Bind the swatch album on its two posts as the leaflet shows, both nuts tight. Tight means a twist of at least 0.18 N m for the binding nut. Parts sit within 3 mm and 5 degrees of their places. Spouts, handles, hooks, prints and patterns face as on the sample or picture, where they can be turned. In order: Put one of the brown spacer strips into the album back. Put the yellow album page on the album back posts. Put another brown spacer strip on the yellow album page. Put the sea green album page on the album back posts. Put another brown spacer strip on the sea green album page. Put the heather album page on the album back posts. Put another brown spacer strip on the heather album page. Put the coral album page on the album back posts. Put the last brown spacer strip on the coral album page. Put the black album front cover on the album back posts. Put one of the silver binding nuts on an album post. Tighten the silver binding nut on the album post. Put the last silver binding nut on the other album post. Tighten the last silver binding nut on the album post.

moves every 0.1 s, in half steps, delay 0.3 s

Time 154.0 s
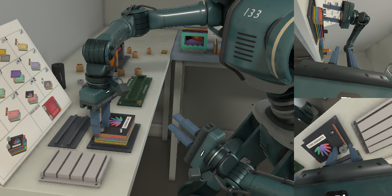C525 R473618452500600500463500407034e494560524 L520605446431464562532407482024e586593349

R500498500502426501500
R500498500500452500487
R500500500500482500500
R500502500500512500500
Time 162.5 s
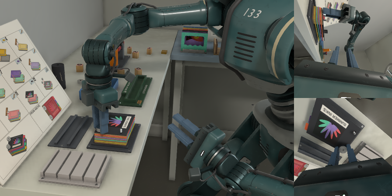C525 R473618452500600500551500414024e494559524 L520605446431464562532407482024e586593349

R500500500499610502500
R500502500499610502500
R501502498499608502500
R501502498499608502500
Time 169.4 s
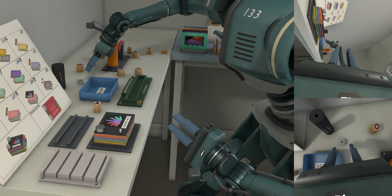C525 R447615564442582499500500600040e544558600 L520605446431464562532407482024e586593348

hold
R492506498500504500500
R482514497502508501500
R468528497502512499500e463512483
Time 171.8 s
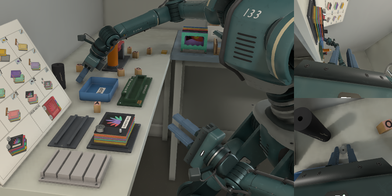C525 R438625563443582507512500599024e533563594 L520605446431464562532407482024e586593348

hold
R500496500
hold
hold
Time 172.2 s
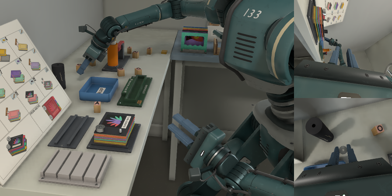C525 R439617563443582507512500599024e536561596 L520605446431464562532407482024e586593348

hold
R501484498
R501468496
R503462488500498500500
R509466476500494500500
R520478452500486500500
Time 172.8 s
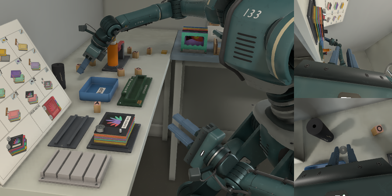C525 R439616563443582507512500599024e536560596 L520605446431464562532407482024e586593348

R531492428500478500500
R538500409501472498500
R542502396501468498500
R544500390500466500500e482498491
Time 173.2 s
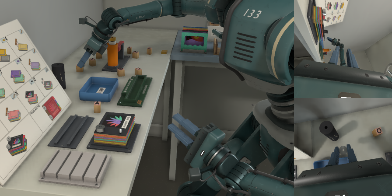C525 R441609557442582504507500600024e536559596 L520605446431464562532407482024e586593348

R546500390500466500500e475502485
R545500392500466500500e472508482
R548502391498466499500
R546500390498466499500
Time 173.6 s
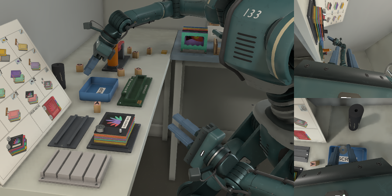C525 R450609536443582491484499599024e534560595 L520605446431464562532407482024e586593348

R548500391500466500500
R547500393500468500500
R547500393498468499500e452514455
R547502393499466498500e450510450
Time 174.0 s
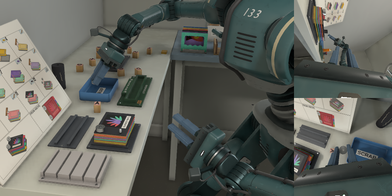C525 R460609512447582477460500592024e527562590 L520605446431464562532407482024e586593349

R548500391501466498500e446510441
R547500393500468500500e448514433
R547500393500468500500e451516430
R545500399500466500500e456512427
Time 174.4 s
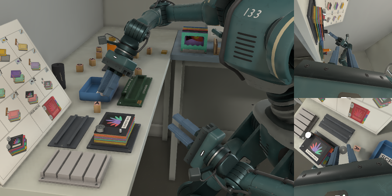C525 R471609489455582465439500579024e516565581 L520605446431464562532407482024e586593349

R544500404498466499500e463506433
R536502423498468499500
R527506447500472500500
R515508471500480500500
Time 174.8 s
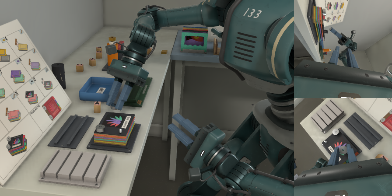C525 R481609466465582456421499562024e506568566 L520605446431464562532407482024e586593349

R508510488498488499500
R501510498
R499506502500498500500
hold
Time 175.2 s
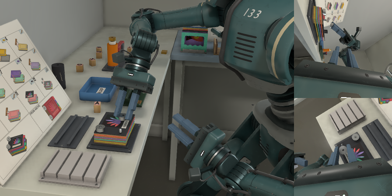C525 R487610453474582449410500544024e501569557 L520605446431464562532407482024e586593349

R500500500
hold
hold
R497502495
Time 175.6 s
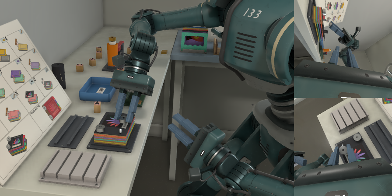C525 R487612453476582448409500542024e502570557 L520605446431464562532407482024e586593349

R497504489
R495506482
R491506479
R490504483
R494502490
R499504498
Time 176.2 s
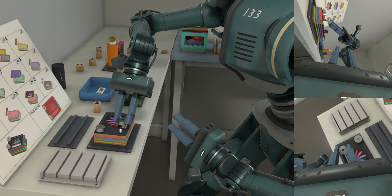C525 R487613451476582448409500542024e501570555 L520605446431464562532407482024e586593349

R501506498
R500508500
R500510500
R500510500
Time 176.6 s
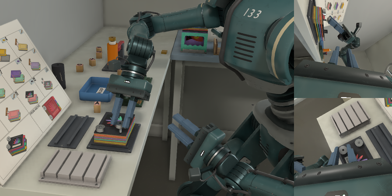C525 R485613448476582448409500542024e500571552 L520605446431464562532407482024e586593349

R500508500
R500506500
R500504500
hold
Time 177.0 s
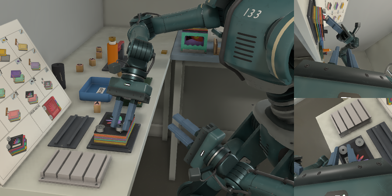C525 R485615448476582448409500542024e500572552 L520605446431464562532407482024e586593349

R500502500500500500513
hold
hold
hold
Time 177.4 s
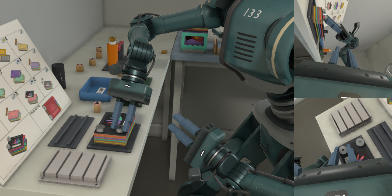C525 R485616448476582448409500542024e501573552 L521605446431464562532407482024e586593349

hold
R500500500505500497500
R499502502512500493500
R499502502522500490500
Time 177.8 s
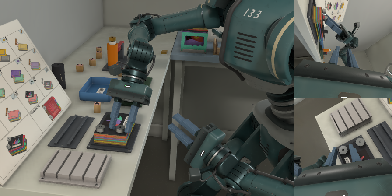C525 R485616448476582448409500542037e501573552 L520605446431464562532407482024e586593349

R501502502531500486500
R501500502535500485500
R501500502536502483500
R501500504536502483500
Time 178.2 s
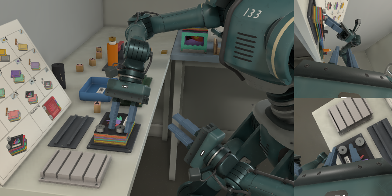C525 R485617449481589458409500542037e499570549 L520605446431464562532407482024e586593349

R501500504535500485500
R501500502531500486500
R501498502526500489500
R501500502517500492500
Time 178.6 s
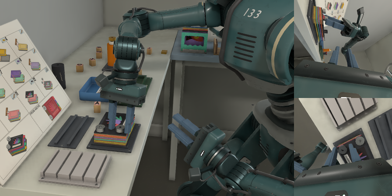C525 R486617449492598484409500543037e495565535 L520605446431464562532407482024e586593349

hold
hold
R500500500500500500500
hold
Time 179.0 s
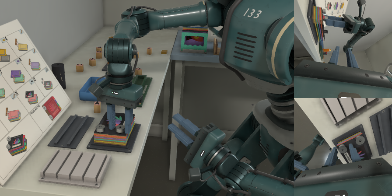C525 R486617450500600500409500542037e494562525 L520605446431464562532407482024e586593349

hold
R500500500500474500500
R500500500500444500500
R500500500500418500500
R500500500500402500500
R500500500500394500500
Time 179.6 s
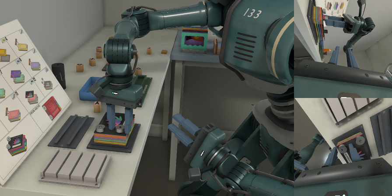C525 R486617450500600500407500536037e494562525 L520605446431464562532407482024e586593349

R500500500501392498500
R500500500501392498500
R500500500500392500500
R500500500500392500500
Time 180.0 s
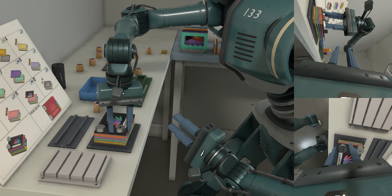C525 R486617450499600500405499468037e494560525 L520605446431464562532407482024e586593349

R500500500500392500500
R500500500501390498500
R500500500501390498500
R501500498500392500500
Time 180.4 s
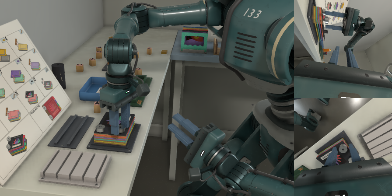C525 R486617450500600500457500410037e494559525 L520605446431464562532407482024e586593349

R500500500500394500500
R500500500500398500500
R498500499500408500497
R500500500500430500500
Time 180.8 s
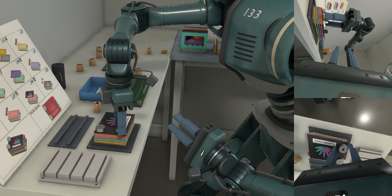C525 R486617450500600500535500406037e494558525 L520605446431464562532407482024e586593349

R500500500500452500485
R500500500500482500500
R500500500502512501500
R498500499500554500500
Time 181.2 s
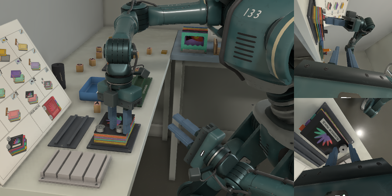C525 R486617450500600499585500448034e494557525 L520605446431464562532407482024e586593349

R500500500500588500500
R499500502500602500500
R500500500500606500500
R500500500499606502500
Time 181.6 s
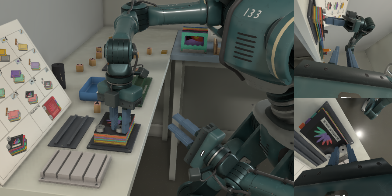C525 R486617450500600500581500441024e494557525 L520605446431464562532407482024e586593349

R500500500499606502500
R500500500500606500500
R500500500500606500500
R500500500500606500500
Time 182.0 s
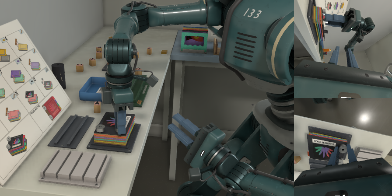C525 R486617450500600499517500401024e494558525 L520605446431464562532407482024e586593349

R500500500500606500500
R500500500499606502500
R500500500499606502500
R500502500500606500500
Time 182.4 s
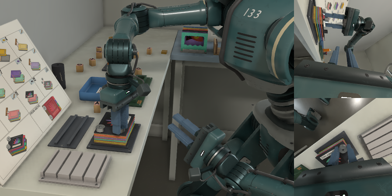C525 R486617450500600500442500419024e494559525 L520605446431464562532407482024e586593349

R500502500500606500500
R500502500499604502500
R500502500499604502500
R498502499500606500500
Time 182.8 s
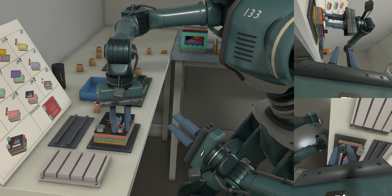C525 R486617450500600500401500484024e494561525 L520605446431464562532407482024e586593349

R498502499500606500500
R498502499501606502500
R498502499501606502500
R498502499499606502500
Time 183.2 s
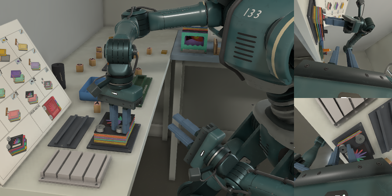C525 R486617450500600499418501558024e494562525 L520605446431464562532407482024e586593349

R498502499499606502500
R498502499500606500500
R498502499500606500500
R498502499499606502500
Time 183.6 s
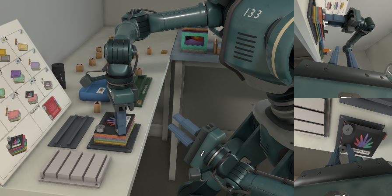C525 R486617450500600500483500599024e495564525 L521605446431464562532407482024e586593349

R498502499499606502500
R498502499500606500500
R498502499500602500500e501504498
R500502500500580500500
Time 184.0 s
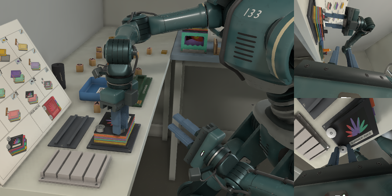C525 R486617450500600499558500581024e495567525 L521605446431464562532407482024e586593349

R500502500500552500510
R500502500500526500500
hold
hold
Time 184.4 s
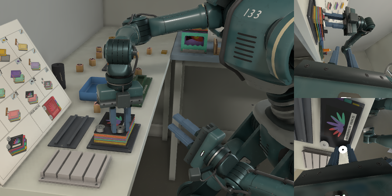C525 R486617450500600500597500524024e495568525 L521605446431464562532407482024e586593348

hold
hold
R500500500500474500500
R500500500500446500500
R500500500500420500500
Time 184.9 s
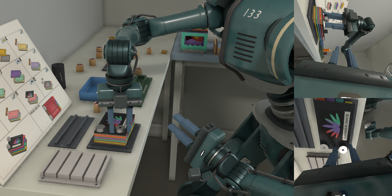C525 R486618450500600500599500512034e495568525 L520605446431464562532407482024e586593348

R500500500500404500500
R498500499500396500500
R498500499500394500500
R500500500500394500500
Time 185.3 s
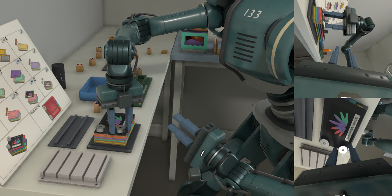C525 R486618450500600500589500546034e495567525 L520605446431464562532407482024e586593348

R502500501500394500500
R500500500500394500500
R500498500500394500500
R500498500500394500500
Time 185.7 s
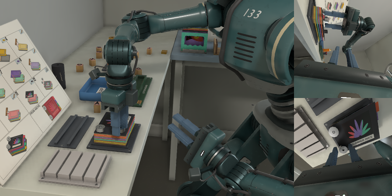C525 R486618449500600499530501595034e495565525 L520605446431464562532407482024e586593348

R500500500501394498500
R500502500502394499500
R500500500500394500500
R500498500500394500500
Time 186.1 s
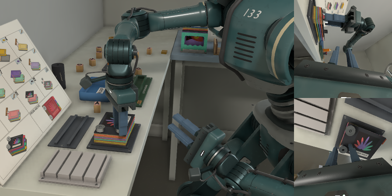C525 R486617449500600499454500589034e494563525 L520605446431464562532407482024e586593348

R499500502500394500500
R500502500500394500500
R500500500501394498500
R500498500501394498500
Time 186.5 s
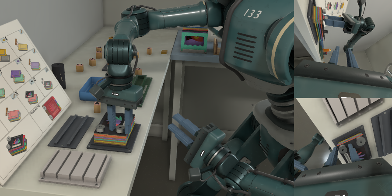C525 R486617450500600500405500530034e494561525 L520605446431464562532407482024e586593348

R500500500500394500500
R500500500500394500500
R500500500500394500500
R500500500501394498500
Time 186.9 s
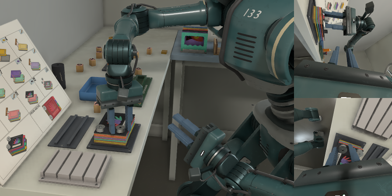C525 R486617450500600500412500453034e494560525 L520605446431464562532407482024e586593348

R499500502501394498500
R500500500500394500500
R500500500500394500500
R498500499500394500500
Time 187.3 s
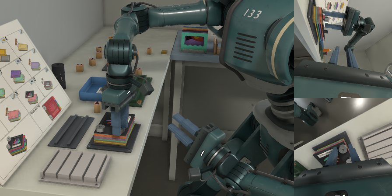C525 R486618450500600500471500404034e494558525 L520605446431464562532407482024e586593348

R498500499500394500500
R500500500500400500500
R500500500502412501500
R500500500502432501500
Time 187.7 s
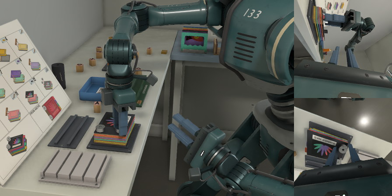C525 R486618450500600499547500412034e494557525 L520605446431464562532407482024e586593348

R500500500501454498488
R500500500501482498500
R500500500500512500500
R498500501499554502500
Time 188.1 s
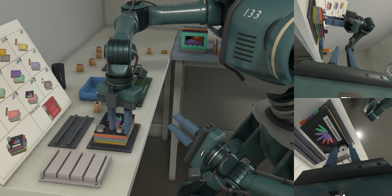C525 R486617450499600500591501458034e494557525 L520605446431464562532407482024e586593348

R498500501499588502500
R499500502500604500500
R500500500500608500500
R500500500499608502500
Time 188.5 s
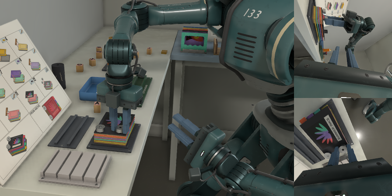C525 R486617450500600500587500451024e494557525 L521605446431464562532407482024e586593348

R500500500499606502500
R500500500500606500500
R500500500500606500500
R500500500499606502500
